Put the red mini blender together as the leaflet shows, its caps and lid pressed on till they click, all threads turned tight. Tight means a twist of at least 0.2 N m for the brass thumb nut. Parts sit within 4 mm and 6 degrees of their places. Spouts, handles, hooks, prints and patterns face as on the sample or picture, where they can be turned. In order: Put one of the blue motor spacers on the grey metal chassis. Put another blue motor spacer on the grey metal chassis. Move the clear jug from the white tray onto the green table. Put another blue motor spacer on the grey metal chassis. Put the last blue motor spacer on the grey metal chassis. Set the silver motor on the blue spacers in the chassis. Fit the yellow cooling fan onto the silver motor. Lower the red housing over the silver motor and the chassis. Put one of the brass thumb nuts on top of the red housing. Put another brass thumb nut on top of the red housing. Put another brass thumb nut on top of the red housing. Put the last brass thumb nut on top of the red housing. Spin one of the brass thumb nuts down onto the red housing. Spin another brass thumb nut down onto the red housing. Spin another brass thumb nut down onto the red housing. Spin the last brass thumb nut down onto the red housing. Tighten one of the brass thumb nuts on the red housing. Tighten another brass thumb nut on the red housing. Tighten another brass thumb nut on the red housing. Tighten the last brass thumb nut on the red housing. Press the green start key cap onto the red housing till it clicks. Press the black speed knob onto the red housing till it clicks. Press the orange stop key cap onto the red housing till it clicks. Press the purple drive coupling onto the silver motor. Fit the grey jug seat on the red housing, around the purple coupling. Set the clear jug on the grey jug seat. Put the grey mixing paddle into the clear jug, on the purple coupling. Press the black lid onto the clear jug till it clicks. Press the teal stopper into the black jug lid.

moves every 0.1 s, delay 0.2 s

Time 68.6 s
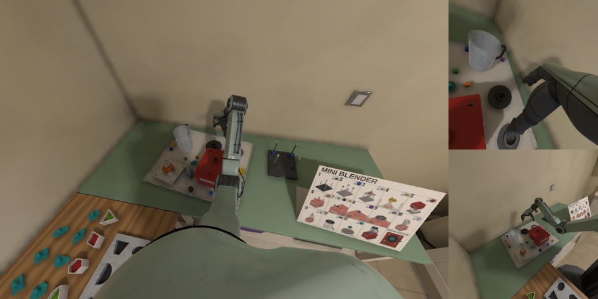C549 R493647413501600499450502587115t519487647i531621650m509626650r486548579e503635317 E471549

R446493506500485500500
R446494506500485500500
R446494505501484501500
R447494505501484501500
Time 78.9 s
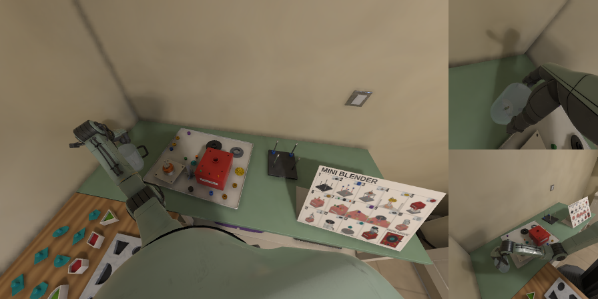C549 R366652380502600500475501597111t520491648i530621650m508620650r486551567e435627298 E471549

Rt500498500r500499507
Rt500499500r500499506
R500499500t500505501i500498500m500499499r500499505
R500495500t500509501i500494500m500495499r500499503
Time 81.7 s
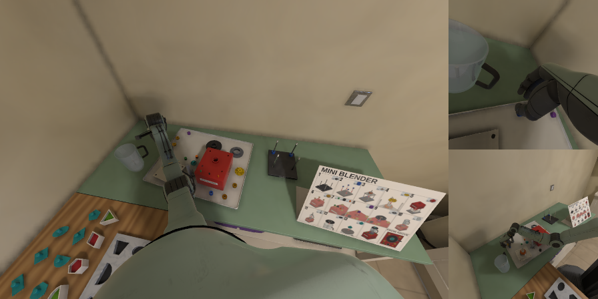C549 R402668407502600498442503582023t520535648i531577649m508577649r486548579e459632312 E471549

R517514512499496500500t500498501
R513514510500497500500m500503501
R508513506500498500500
R504512503500499500500
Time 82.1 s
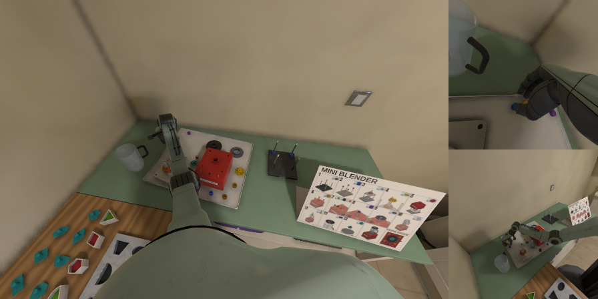C549 R410675413502600497437504577025t519534648i531578650m508578649r487548579e464630315 E471549

R502509501
R501505500
R500502500
hold
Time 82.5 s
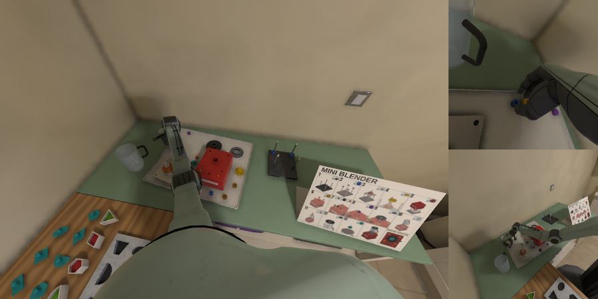C549 R411680414502600497436504576026t519533649i531578650m508579650r487548580e465630316 E471549

hold
R500506500
R500513500
R500516500
R500514500
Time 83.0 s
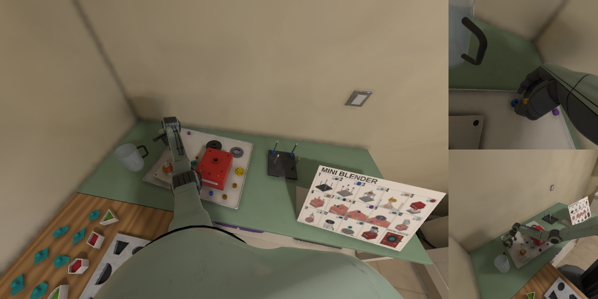C549 R411682414502600497436503576026t519533649i531578650m508579650r487548580e465630316 E471549

R500511500
R500508500
R500505500
hold
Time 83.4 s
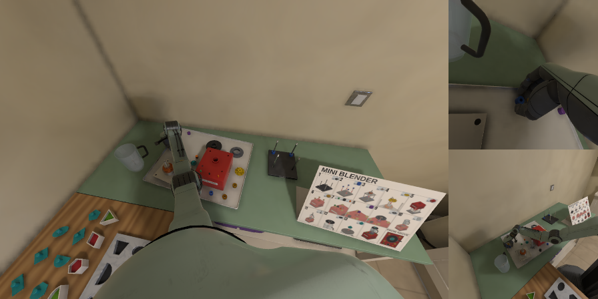C549 R411687414502600497436503576026t519533649i531578650m508579650r487548580e465630316 E471549

hold
hold
Rt500505500i500498501m500496500
Rt500506500i500494501m500495500
Rt500506500i500495500m500494500
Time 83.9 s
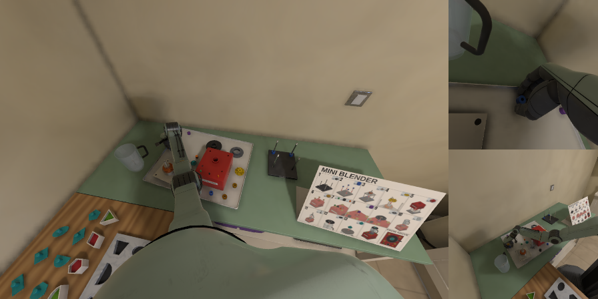C549 R411688414502600497436503576026t519534649i531578650m508579650r487548580e465630316 E471549

Rt500505500i500494500m500494500
Rt500501499i500498499m500499499
Rt500505498i499496499m500498498r500500499
Rt501511496i499495498m500496497r500500496
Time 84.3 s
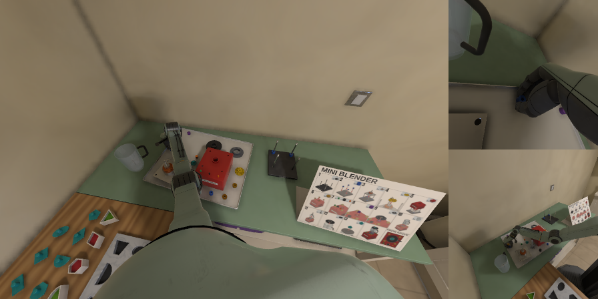C549 R411688414502600497436503576015t520539649i531573651m508573651r487548580e465630316 E471549

hold
Rt500508498i499496499m500497499r500500496
Rr500500497
R500496500r500500497
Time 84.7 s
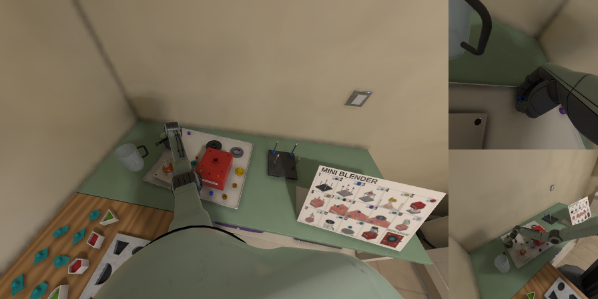C549 R411688414502600497436503576012t520541648i531571650m508573649r487548576e465630316 E471549

R500491500r500501497
R500486500
R500482500500499500500r500501497
R500484500
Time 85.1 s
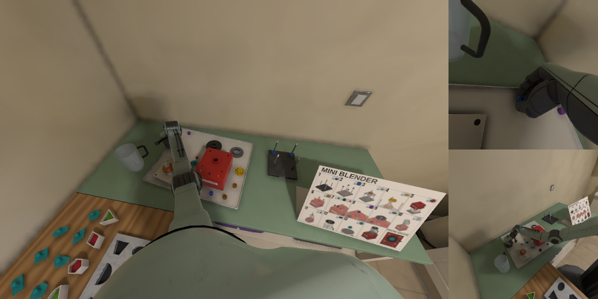C549 R411686414502600497436503576013t520541648i531572650m508573649r487549572e465630316 E471549

Rr500501497
R500499500
R500500500
Rr500501499
